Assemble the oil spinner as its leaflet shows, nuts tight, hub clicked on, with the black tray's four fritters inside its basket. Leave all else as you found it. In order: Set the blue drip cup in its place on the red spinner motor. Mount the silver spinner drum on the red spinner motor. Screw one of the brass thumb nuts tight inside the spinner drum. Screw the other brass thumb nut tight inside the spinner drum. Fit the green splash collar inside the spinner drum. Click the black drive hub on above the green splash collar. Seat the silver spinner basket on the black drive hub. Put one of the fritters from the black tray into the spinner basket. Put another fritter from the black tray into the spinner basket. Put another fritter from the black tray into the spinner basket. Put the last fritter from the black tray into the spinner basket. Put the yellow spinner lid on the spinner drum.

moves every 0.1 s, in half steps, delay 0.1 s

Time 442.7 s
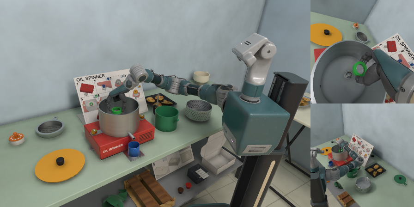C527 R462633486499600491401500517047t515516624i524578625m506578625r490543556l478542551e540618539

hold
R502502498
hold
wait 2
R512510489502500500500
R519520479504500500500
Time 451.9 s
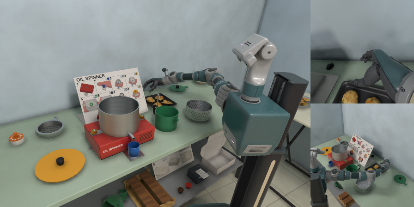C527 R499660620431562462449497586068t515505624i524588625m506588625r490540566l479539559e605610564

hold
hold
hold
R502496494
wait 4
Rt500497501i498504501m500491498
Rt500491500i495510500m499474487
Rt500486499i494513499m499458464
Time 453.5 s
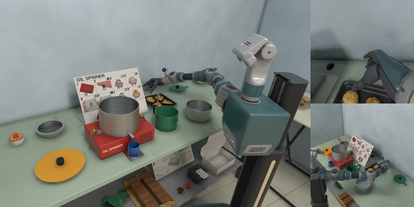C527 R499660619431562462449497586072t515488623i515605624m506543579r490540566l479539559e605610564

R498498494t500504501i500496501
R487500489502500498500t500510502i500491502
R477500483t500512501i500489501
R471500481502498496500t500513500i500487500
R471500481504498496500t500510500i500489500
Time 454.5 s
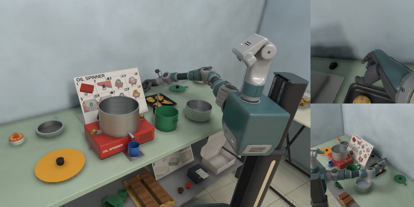C527 R488662614436567463447496585029t515516625i515576625m506543575r490540566l479539559e597608565

R469500479504498496500t500498500
R469500477502498496500t500503499i500493499m500500499r500500499l500500499
R471502479502500496500t500502500i500498500m500501500r500500499l501500500
R471502477504500496500t500504499i500497499m500500499
R469500477504498496500t500500501i500501500m500500501r500500501l500500501
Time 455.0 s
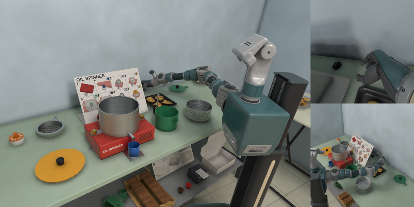C527 R480663609438570464446496584020t515521624i515569625m506544574r490540566l479539559e591607564

R469498477504498496500t500501500i500499500
R471500479504500494500t500506499i500494499m500500499r500500499l500501499e466494493
R473500481504500496500t500502500i499501500m500501500r500500499l501500500e466492495
R479498483m500501500e472494497
R489498488502500498500m500500501r500500501l500500501
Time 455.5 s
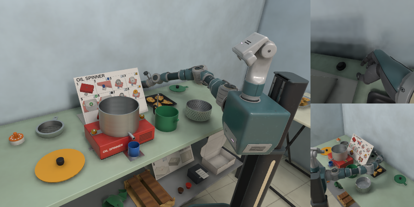C527 R472664605442573465445496584016t515525624i515568625m506544574r490540565l479539559e583606563

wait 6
R504496494
hold
hold
R504494494
hold
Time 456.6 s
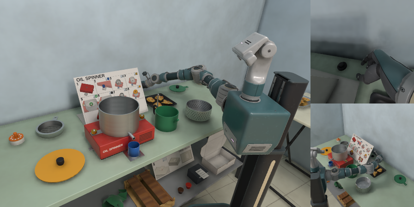C527 R471665605442574466445496584018t515523625i515570625m506544574r490540566l479539560e582606563

hold
R494498492498500504500
R485504489494502506500
R477508485492502508500
R475508485494504510500
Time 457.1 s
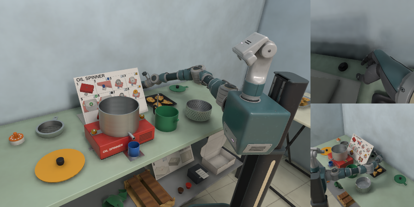C527 R469665604441572465446496584018t515523625i515570625m506544574r490540566l479539560e580606562

R475506485495502512500
R475504485493502512500
R475504483492504510500e480528493
R475504481492504510500
R477502481
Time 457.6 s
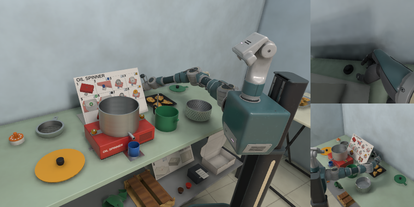C527 R462667601433564462448497585018t515523625i515570625m506544574r490540566l479539560e575610561

R475500481
R475498477e478516491
R473500477
R477500479
R475498479
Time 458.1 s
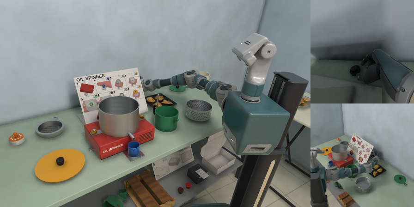C527 R455669597432562461449497586018t515523625i515570625m506544574r490540566l479539560e571614559

R477496479
R481498481e482514491
R489496486e488516495
R498498492
hold
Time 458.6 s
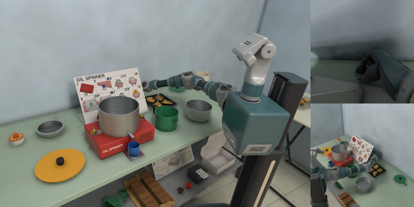C527 R449669593431562461449497586018t515523625i515570625m506544574r490540566l479539560e567615557

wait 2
R502496496
R502498496
R502500496
R504502496
R504502496
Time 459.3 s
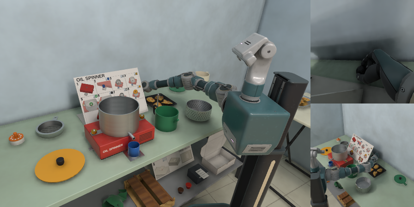C527 R449669593431561461449497586018t515523625i515570625m506544574r490540566l479539560e566616557

hold
R502500496
R502502496
R502496496
Ri500501501
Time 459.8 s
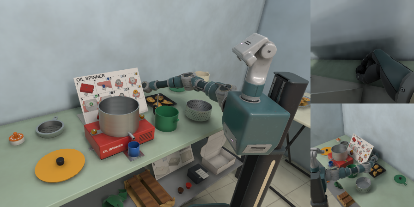C527 R449670593431561461449497586018t515523625i515570625m506544574r490540566l479539560e566617557

hold
hold
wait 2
Rt500502500i499497500
Rt500508500i500491500
Rt500513500i500487500
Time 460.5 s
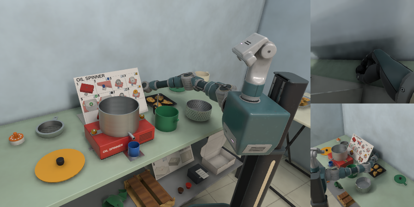C527 R449670593431561461449497586017t515524625i515570626m506544574r490540566l479539560e566616557

Rt500506499i500493498m500500499r500500499l500500499
Rt501509497i501491496m500500497r500500497l500500497
Rt501512496i502488495l501500497
Rt501509498i502492498m500500497r500500497
R506492498t500506498i500495499m500500497r500500497l501501497
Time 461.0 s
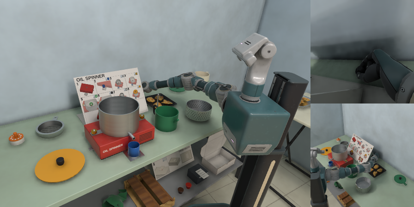C527 R449670593431561461449497586011t515528625i515564625m506544572r490540564l479539557e566616557

R508486500m500500497r500500497
R518484507i500495499m500500497
R529486515m500500497r500501498l500501498
R543492524
R549492528
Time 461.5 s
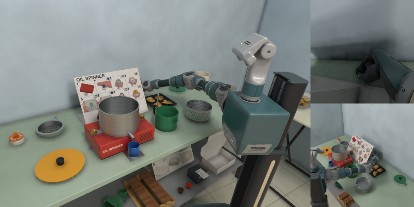C527 R453668595431561461449497586012t514527624i515564625m506544567r490540560l479541554e569615558

R553492532e538508510
R553492532e538510508
R553492530e534506509
R555490530e534498509
R555490530e532492507
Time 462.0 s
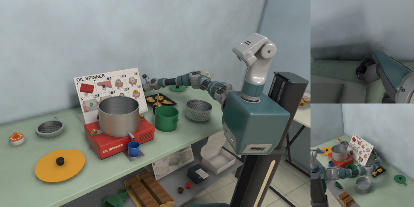C527 R466667604431562461449497586012t514527624i515564625m506544567r490541560l479541553e579615562

R555492530t502506499l500499501e530490505
R547494524e518492505
R537498516e512498503
R529496513e512506501
R528498511e514510501
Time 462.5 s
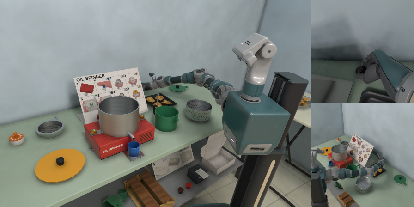C527 R476666610431561461448497586012t515527624i515564625m506544567r490541560l478540554e587611563

R530498511e516510501
R533496513e518510501
R535496513e520510501
R537496512e522514501
R539492514e528522499
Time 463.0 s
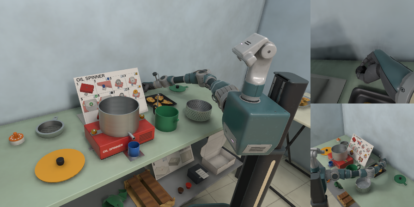C527 R483666614432562461448497585012t515527624i515564625m506544567r490541560l478540554e591612564

R549492520e536530496
R557496526e534534497
R557500528e528536495
R551502526e520536493
R545506522e512534493
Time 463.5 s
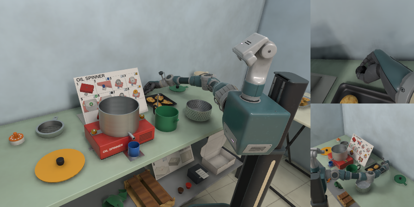C527 R494666621432562461448497586012t515527624i515564625m506544567r490541560l478540554e598619563

R535508517e502530494
R522512509e496528492
R512512501
R506508496
hold
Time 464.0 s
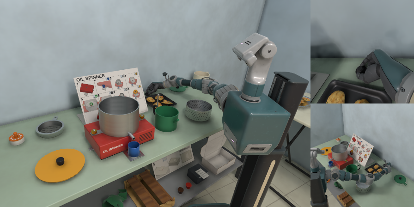C527 R500670625432561461448497585012t515527624i515564625m506544567r490541560l478540554e600626562

hold
hold
Rt500503499i500497499
R502496496t500501500i500499500
Rt500499500i500501500
Rt500498500i500502500
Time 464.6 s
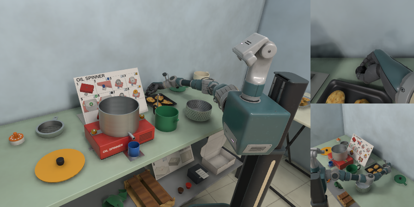C527 R500670625432562461448497585013t515526624i515564625m506544567r490541560l478540554e600626562

R504496496t500498500i500503500
Rt500497500i500504500
Rt500496500i500506500m500499503r500500502l500500502
Ri500505500m500500505r500500503l501499503
Rm500500505r500500504l501498503
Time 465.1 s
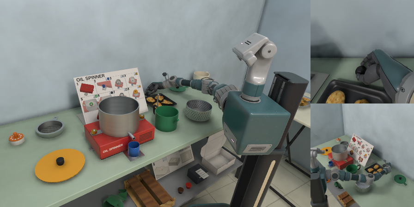C527 R500670625432561461448497585019t515523624i515570625m506543568r490541561l478540555e600626562

Rm500500505l501499503
Rm500500502r500500502l500500502
R504494496m500500502r500500502
R504488496l500500501
R504478496l500500501
R504472494504502494500
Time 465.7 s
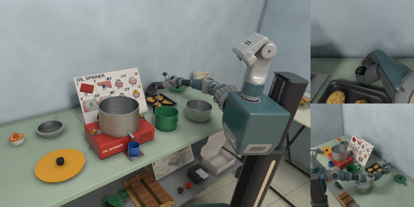C527 R500669625432561461448497586021t515521624i515572625m506543574r490541565l479539559e600625562

R504472492511500481500
R502476490517498473500
R500476490519498469500e496462506
R499478488519498469500e494474504
R501478488519498467500e492480502
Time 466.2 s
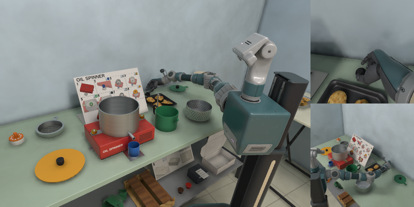C527 R500664624443575467447497585022t515521624i515572625m506543574r490541565l479539560e602616564

R501480486519498467500e488482503
R501482486521500467500e488492501
R501482486521500469500e486496501
R501484486519498469500e480492501
R501484486519498467500e474488501
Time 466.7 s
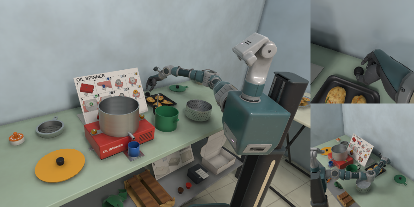C527 R501661622466592481446498584022t515521624i515572625m506543574r490541565l479539560e600614564

R501484486519498467500e474488499
R501484486519498469500
R501486486519498469500
R501488488517498473500
R502492492509500486500
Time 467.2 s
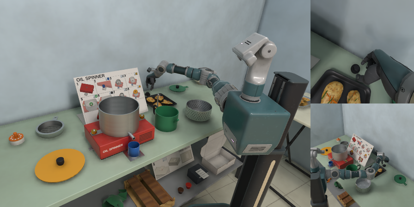C527 R502657620493600496445499583022t515521624i515572625m506543574r490541565l479539560e595611564

R504496496504500494500
hold
R502498496
hold
hold
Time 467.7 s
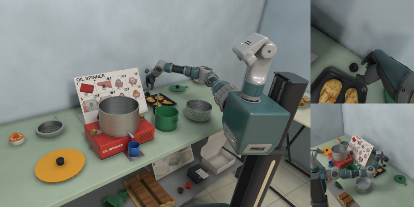C527 R502657620500600501444500583022t515521624i515572625m506543574r490541565l479539560e593609564

hold
hold
R502498500
R502500500
hold
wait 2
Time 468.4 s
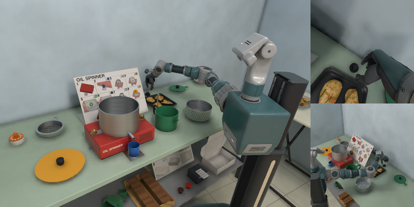C527 R502657620500600501444499583022t515521624i515572625m506543574r490541565l479539560e593609564

Ri500501500m500500501
Rt500493501i501509501m499502507
Rt500482502i501520502m498511532
Rt500473500i504527500m498539548
Rt500474497i507523497m499553542
Rt500483497i507514497m502550520
Rm502530503
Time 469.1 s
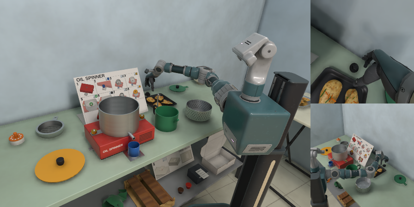C527 R502657620500600501444500583076t515496625i519600626m504575622r490541565l479539560e593609564

Rm502514499
hold
Rm500502500
hold
Rt500508502i500497501m500497500
R500502500t500513501i500492501m500491500
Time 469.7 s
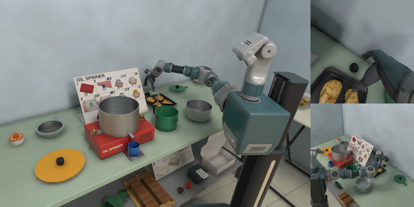C527 R502657620500600501444499583096t515488623i524606624m506606625r490541565l479539560e593609564

R498506502t500516501i500489501m500488500
R496508504500498500500t500512500i500488500m500488500
R496508504t500511500i500489500m500488500
R498508504t500513500i500489500m500488500
R498508504t500514500i500489500m500488500
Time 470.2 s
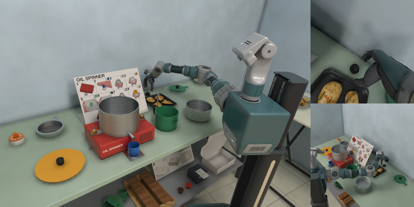C527 R501659621500600500444500583066t515508624i523589626m506589625r490541565l479539560e591607564

R496508504498498502500t500512500i500489500m500488500
R496510502t500508500i500488500m500488500
R498510502t500501500i500493500m500495500
R498510502t500502500i500494500m500495500
R500510502i500498500m500498500
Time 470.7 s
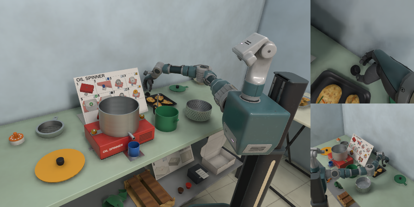C527 R499662623499600499443500582037t515521625i523573626m506574625r490541565l479539560e588606564

R502510500t500507499i500497499m500496499r500500499l500500498
R502510498t500501500i500499500m500499500r500500501l501500500
R502512498m500499500
R502512498l500500501
R504512498t500499500
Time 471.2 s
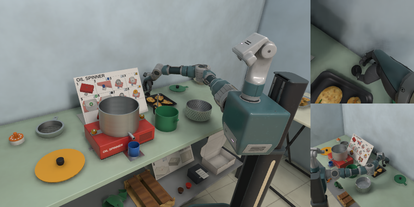C527 R499666624499600500443500582032t515524624i523571626m506571625r490541566l479539559e587605564

hold
R504502496
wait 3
R504498496
R504502494
R502504494
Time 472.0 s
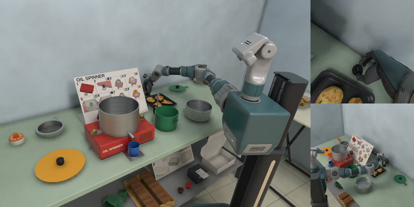C527 R499667623499600500443500582032t515523624i523571626m506570625r490541566l478539560e586605564

R502508496
R502506496
R504508496
R504506496
R504508496
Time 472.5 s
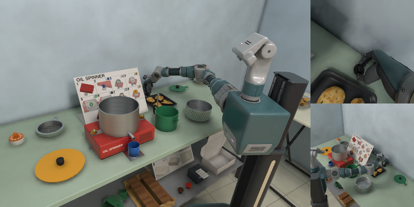C527 R499670623499600500443500582032t515523624i523571626m506570625r490541566l478539560e586604564

R504496496
hold
hold
hold
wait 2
Rt500504500i500495500m500496500
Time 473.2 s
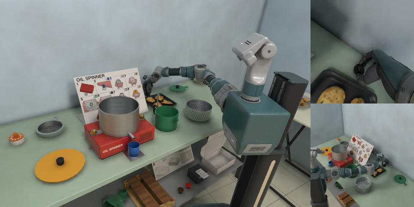C527 R499670623499600500443500582032t515523624i523571626m506570625r490541566l478539560e586604564

R504498498t500510500i500490500m500491500
Rt500512500i500487500m500488500
Rt500502499i500498499m500499499
Rt501506497i499497498m500499498r500500498l500501499
Rt501509497m500499498r500500497l501500497
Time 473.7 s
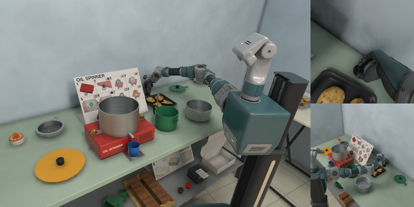C527 R499669623499600500443500582021t515528625i524563626m506564625r490541566l478539560e586604563

R504492496t501512498i500496499m500495499
R504478496t501511498i500494499m500494499r499500497l501500497
R504460496500496500500t501511497m500493498r499500497l501500497
R502440494500492500500t500512496i499493498m499491497
R502424490500488500500t500513496r500500497l500500498
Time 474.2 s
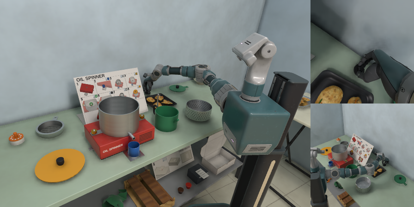C527 R499665623499600500442500581018t516531624i524562625m507565625r490541561l479539555e587605564

R501406486500486500500
R503394480500484500500r500501497l500501498
R501386472500482500500
R502388464500482500500
R502390452500482498500i499495499r500501498l500501499
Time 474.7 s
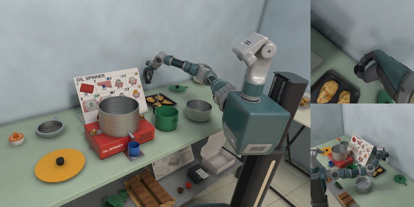C527 R499640619499600499431500573017t516531624i524561625m505564625r490541558l479540553e590606564

R501396440500482498500
R499404426500480500500
R500414414500480500500t499513496r500501499l500501499
R502428404500482500500
R501442394500482500500
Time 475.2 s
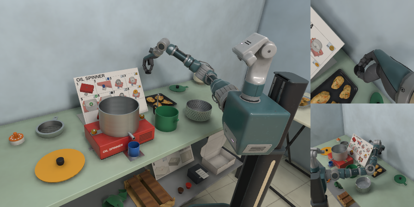C527 R499616602499600500420499560017t516531624i524561625m505564625r490542556l478541551e589604564

R499458386498482500500
R499472382498480498500
R499484380498480498500
R499492380498482500500
R497498378498482500500
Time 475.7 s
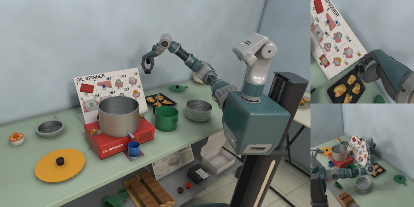C527 R498608574500600500412500547017t515531624i524561625m505564625r490543556l478542551e590604564

R491502378498482500500
R483504379498480500500
R475504381498480500500
R465502383498480500500
R457502386498482500500t499513496m501491496
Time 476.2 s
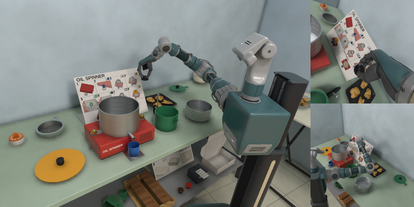C527 R494608544500600500405500532017t515531624i524561625m505564625r490543556l478542551e587600564

R451504388498482500500
R449506390498482500500
R447508392498482500500e443442470
R445510394498482500500
R443514394498480500500
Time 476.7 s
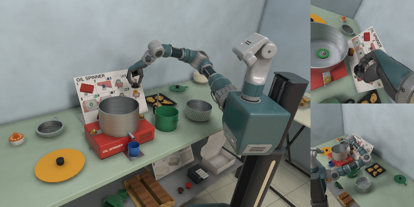C527 R482609517500600500401500516017t515531624i524561625m507564625r490543556l478542551e575582558

R445518394498480502500
R447526394498482502500
R450536400498482502500
R454548412500482502500e436492457
R463560428500484502500e444508466
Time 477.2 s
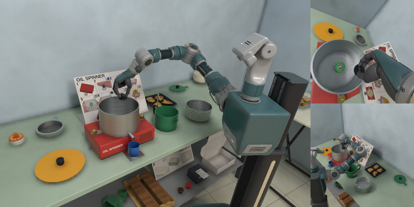C527 R468616491501600500400501499017t515531624i524561625m507564625r490543556l478542551e559570546

R476566453498488502500
R489564476498492502500
R498550492e492506496
R502534496e498494494
R502514498e500494496
